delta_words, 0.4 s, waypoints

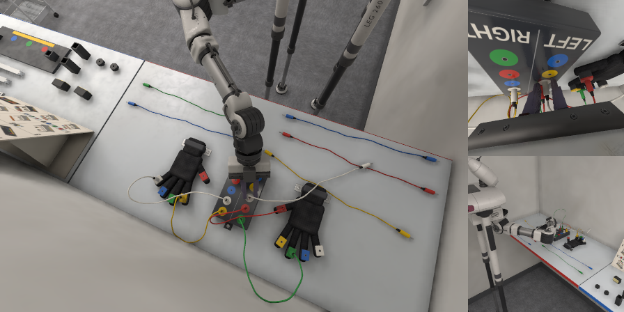R 1 631 73, 1 74 -67, 100 1 3, 21. Base. Camera 1534, -7 95 29, 100 7 0

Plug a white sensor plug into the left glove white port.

R right 13 up 57 away 41 tipaway 9 cw 8 B500500500
